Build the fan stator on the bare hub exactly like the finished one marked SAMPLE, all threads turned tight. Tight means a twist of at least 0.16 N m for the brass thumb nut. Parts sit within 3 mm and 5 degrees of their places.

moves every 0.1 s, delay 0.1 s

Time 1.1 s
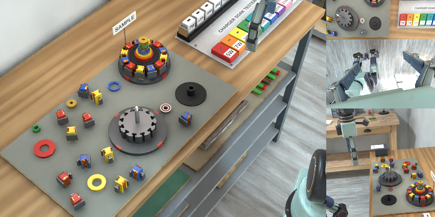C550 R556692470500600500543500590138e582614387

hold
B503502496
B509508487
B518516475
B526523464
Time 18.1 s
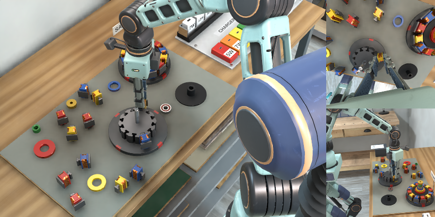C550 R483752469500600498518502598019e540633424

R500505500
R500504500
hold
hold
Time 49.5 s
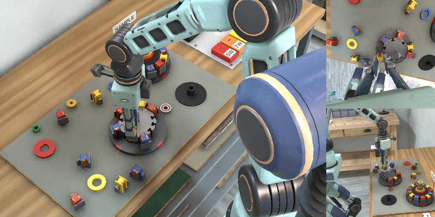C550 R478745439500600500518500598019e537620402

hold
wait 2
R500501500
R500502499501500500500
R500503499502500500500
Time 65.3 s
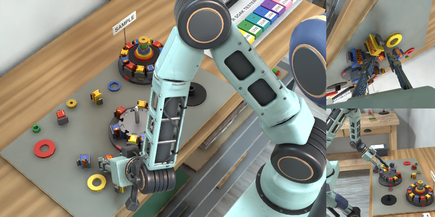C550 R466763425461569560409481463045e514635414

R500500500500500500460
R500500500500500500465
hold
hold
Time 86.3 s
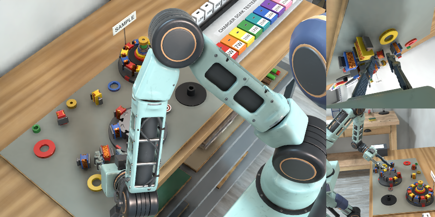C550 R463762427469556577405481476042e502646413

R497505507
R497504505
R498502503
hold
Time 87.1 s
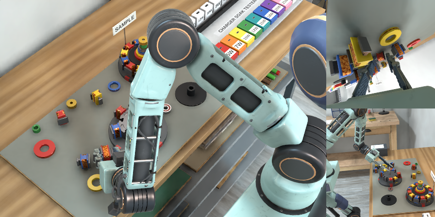C550 R462764431469556577405481476035e501648415

R500500500
hold
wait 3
R500499500
R500497500
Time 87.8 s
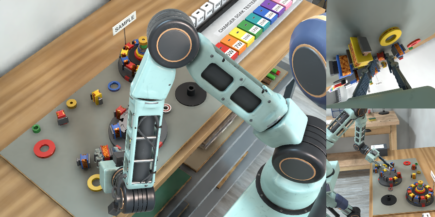C550 R462764431469556577405481476034e501648415

R500492500
R500488500499500499500e510490503
R499485501496499498500
R499483502492499497500
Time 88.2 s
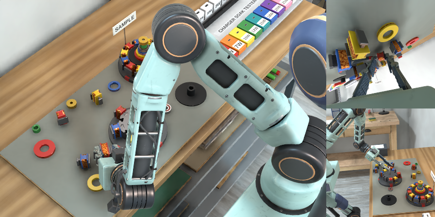C550 R462761431470558576405482476034e504645415

R499484503488498495500
R498486504486498494500
R497488505485497494500
R496490505485497494500
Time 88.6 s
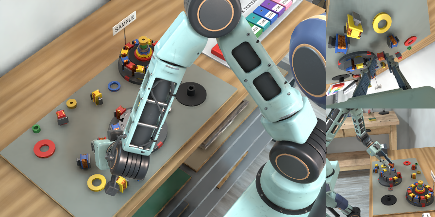C550 R461754432473573563404485477034e518634419

R495491505485498493500
R494493506484498493500
R494495507484497494500
R494496508485497494500
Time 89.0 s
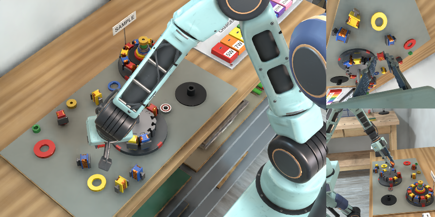C550 R459751435479588543403489477034e531628424

R494497508485497494500e511511530
R494499508485497494500
R494500510484497494500
R493501509484497494500
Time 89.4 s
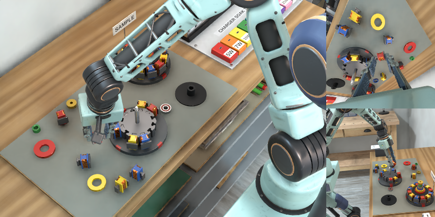C550 R456750438487597521404492475034e536632436

R493503508485498494500
R494504508485498493500
R494505509484497493500
R493505509484497494500
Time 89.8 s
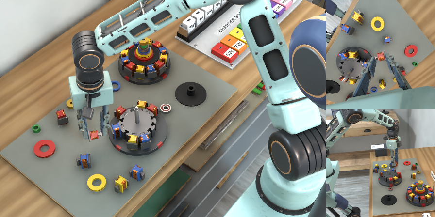C550 R453751442497600497404496473034e536643451

R493506508485498494500
R494507507485498494500
R494509506485497494500
R495509506485497494500
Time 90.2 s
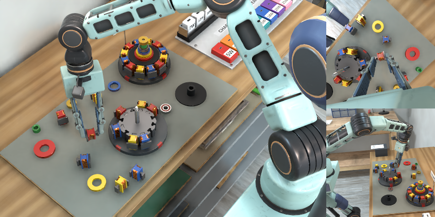C550 R450754445506596473405498470034e531659461

R495510506485498494500
R495510505485498494500
R497509503487498495500
R498508502491498496500
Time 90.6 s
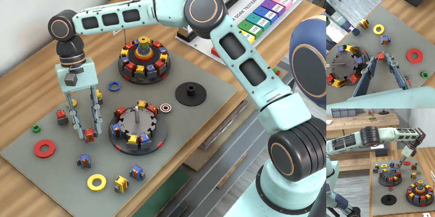C550 R448758447516586452406500467034e522676464

R499505501495499498500
R499502500498500499500
hold
hold
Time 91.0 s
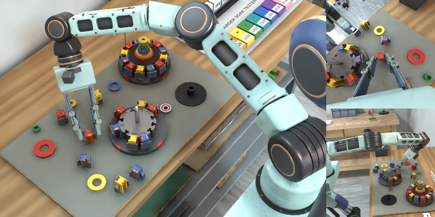C550 R448760447519582447406500466034e517683464

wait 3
R500501500
R499502500
R499503500500500499500
R500504500
R500504500
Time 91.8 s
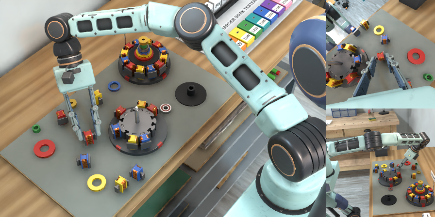C550 R447761447520582447406501466034e517684463

R500503500
R500503500
R500503500
R500502501
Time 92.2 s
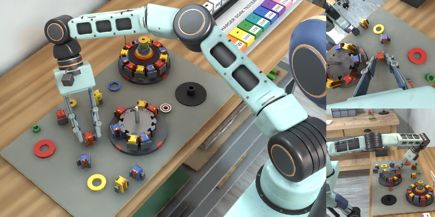C550 R448762447520582447406501466034e516685463

R500501500
hold
R500501500
hold
R500501500500500500511
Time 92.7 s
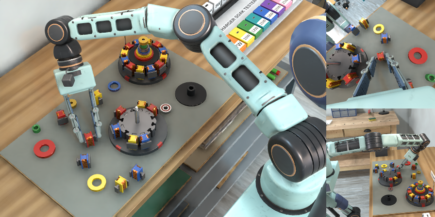C550 R448763447520582447406501466034e516685463

hold
hold
hold
R500500500
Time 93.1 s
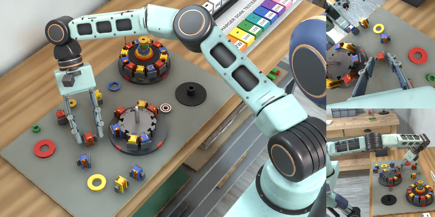C550 R448763447520582447406501466046e516685464

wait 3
R500500500502500501500
R500500500503500501500
R500497500507500502500
R500495499512500504500
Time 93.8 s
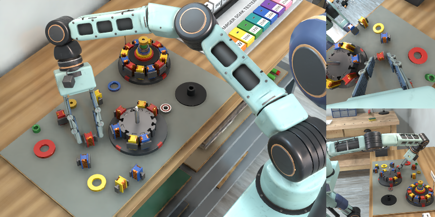C550 R448763447519584449406501466046e517684464

R501489496517500506500e519461498
R501485493520500508484
R501482493521500508500
R502483493520500507500
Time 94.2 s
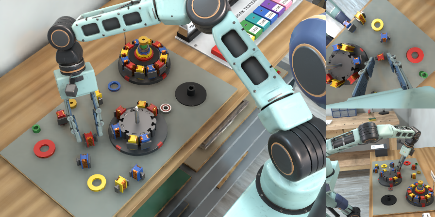C550 R448759446512595470406501466045e524668462

R501488495517500506500
R500492497514500505500
R500496499509500503500
R500499500504500502500
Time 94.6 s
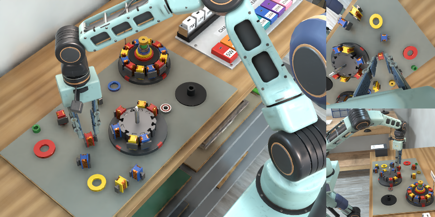C550 R448753444502600496406501466030e528651454

hold
hold
hold
hold
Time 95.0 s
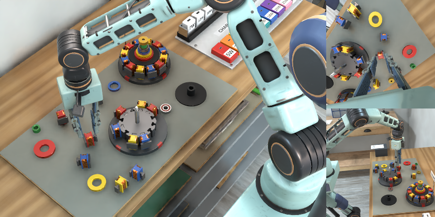C550 R448753444500600499406500466030e529649452

hold
R500504500501500499500
R500509500
R500511499
R500510500
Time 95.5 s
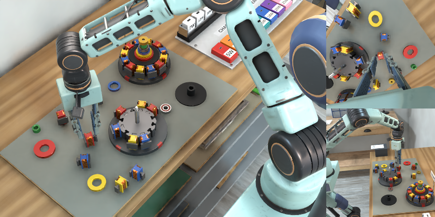C550 R448755444501600500406501466030e528650452

R500506500
R500503500500501500500
hold
hold
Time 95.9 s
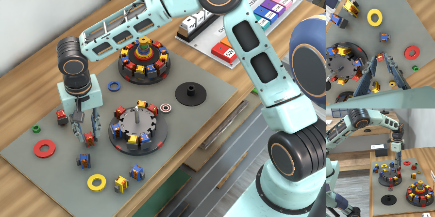C550 R448758444501600500406501467030e527651453

R500500500500500500470
hold
hold
hold
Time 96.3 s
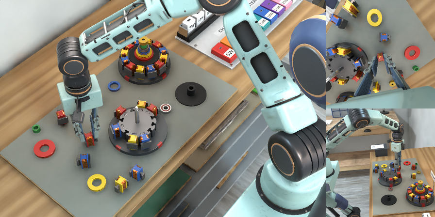C550 R448758444501600500406501467020e527651453

hold
hold
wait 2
R500499500
R500497500
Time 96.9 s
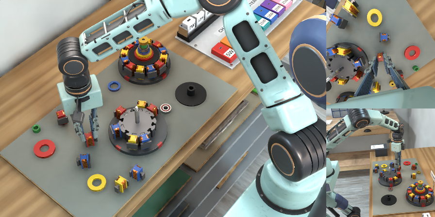C550 R448758444501600500406501467019e527651453

R501493499500499500500
R503489498500498500500
R505484497500495500500
R507481496500492500500
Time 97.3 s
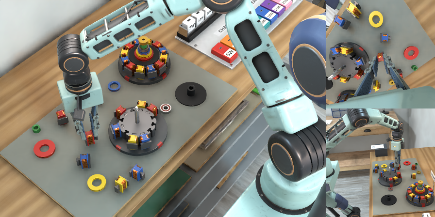C550 R449755443501600500406501465019e528650452

R509482495500490500500
R510484495500489499500
R512485495500489499500
R513488495500489500500
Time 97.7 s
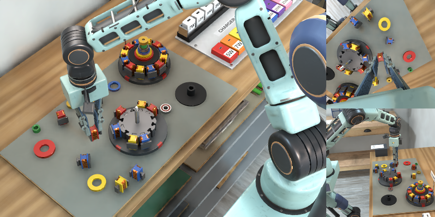C550 R453747441501600501413501451019e533645451

R514490495500489500500e515495502
R515493496500490499500
R516495498500490499500
R516497498499489500500
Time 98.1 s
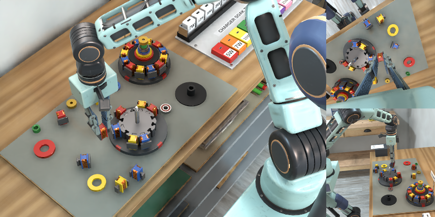C550 R459743439501600501422502438019e539642451

R516499500499489500500
R516501502500490499500
R515503503500491499500
R514505505500494500500
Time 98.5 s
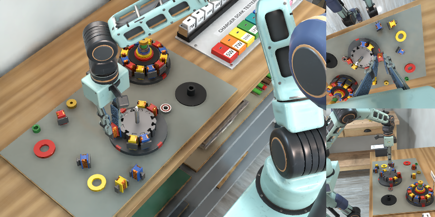C550 R466743440501600501433502426019e545640452

R511505506500497500500
R508504505
R505502503
R502501502
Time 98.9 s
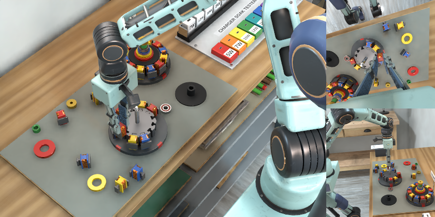C550 R471745442501600501436502423019e549640453

hold
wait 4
R500500500
R501502500
R501504500
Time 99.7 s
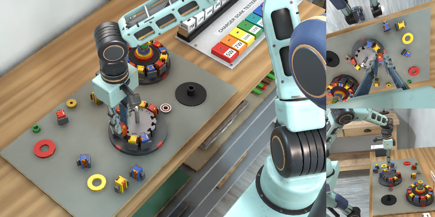C550 R471745442502600501436502423019e550640453

R500505500
R500505500
R500505500
R501506500
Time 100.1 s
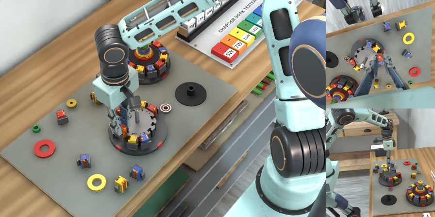C550 R471747442502600501436502423019e549641454

R501506500
R500506500
R500505500
R500505500
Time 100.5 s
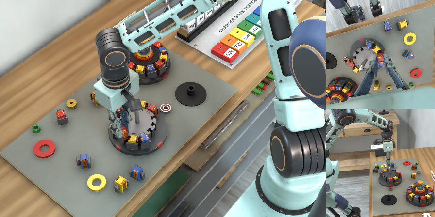C550 R471750442502600501436502423019e548642455

R500505500
R500506500
R500506500
R500505500
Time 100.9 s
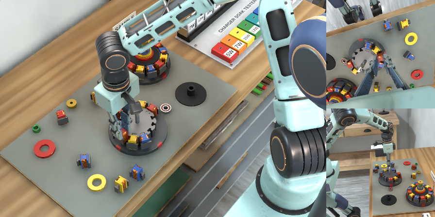C550 R471752442502600501436502423019e547643455

R500505500
R500504500
R500502500
hold
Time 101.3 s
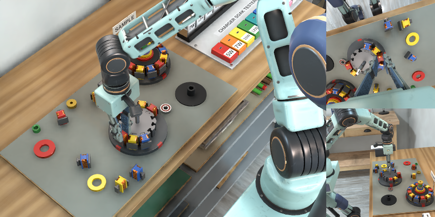C550 R471755442502600501436502423019e546643456

hold
R500501500499499500511
hold
R500501500500500500500
hold
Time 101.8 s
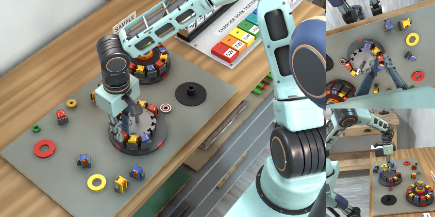C550 R471755442501600500436501423019e547644456

hold
hold
hold
hold
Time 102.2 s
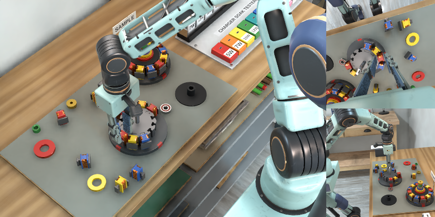C550 R471755442501600501436501423030e547643456

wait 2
R500492499
R500485498500502500500
R501486495500508500500
R504492491500516500500
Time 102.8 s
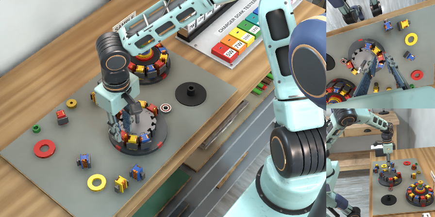C550 R471752442501600501435501424030e548642455

R506497485500526500500
R508498480500534500500e500483481
R510499476500540500500
R511500475499542500500
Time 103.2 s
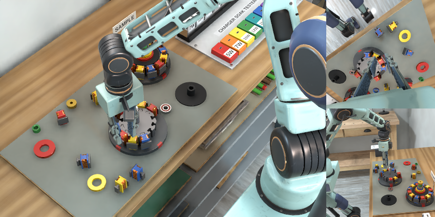C550 R474749436501600500412501452030e548636448

R510500475499542501500
R510499475500541500500
R510499476500541500500
R509500478500537500500
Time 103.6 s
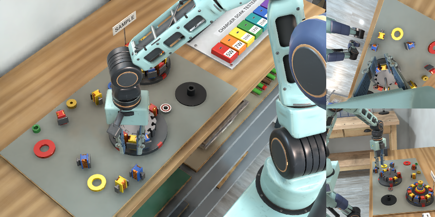C550 R478749425500600500401500512030e548627435

R507503484499528500500
R504505489499519500500
R502509495500509500500
R501510498500503500500
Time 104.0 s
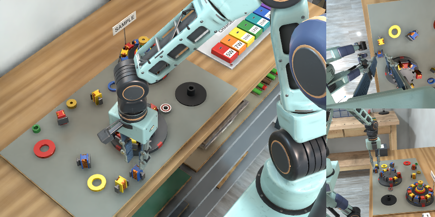C550 R481750418500600500416500553030e547622426

R500507500
hold
R500500500
hold
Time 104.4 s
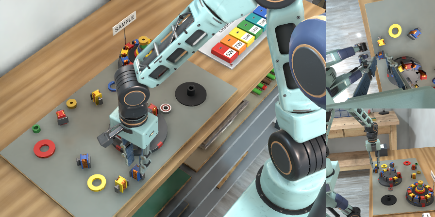C550 R481753417500600500417500556030e546623426

hold
R500505500
R500509501500501499500
R499511500
R499510500500500500500
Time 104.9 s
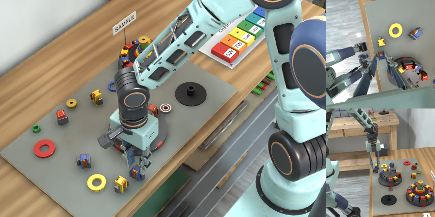C550 R482755417501600500417501556030e544624427

R500506500
hold
R500501500
R500501500500500500470
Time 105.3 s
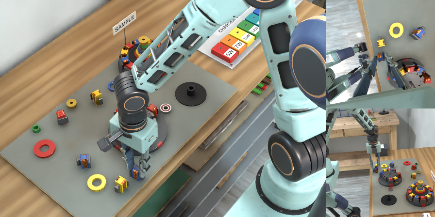C550 R481758417501600500417501556030e542625429

R500500500
hold
hold
hold
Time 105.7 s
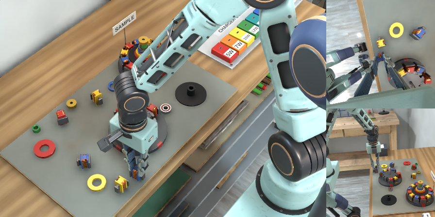C550 R481758417501600500417501556020e542625429

hold
hold
hold
R499494502
R496486505500502500500
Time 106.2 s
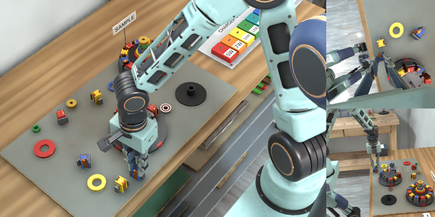C550 R481758417501600500417501556019e542625429

R491476511500505500500e510496500
R484468518500507500500
R479468527500510500500
R478475531500512500500
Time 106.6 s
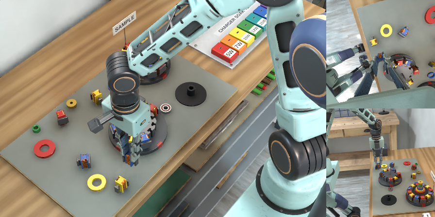C550 R476746423501600500422501563019e546624428

R480486534500513500500
R484495534500513500500
R489500535501512501500
R494500535501512501500
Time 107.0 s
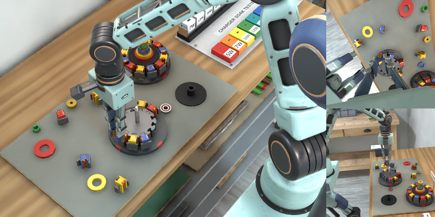C550 R468741438501600499436501577019e544626433

R501500536501513501500
R506500536500513500500
R511500537500512500500
R514500537501512500500
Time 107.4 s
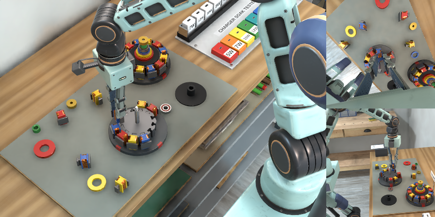C550 R469741454500600499451501587019e544629437

R515500532501511500500e510502508
R513500526501509500500e509503507
R509504516500505500500e504503505
R505508507500503500500
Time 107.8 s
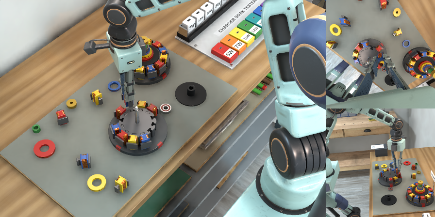C550 R475742467500600500465500594019e548630440

R502509503
R500508501
hold
R500501499
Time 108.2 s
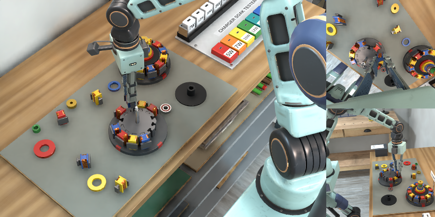C550 R476745468500600500466500594019e547631442

hold
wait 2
R499501501
R499502501499499499500
R499503501498499499500
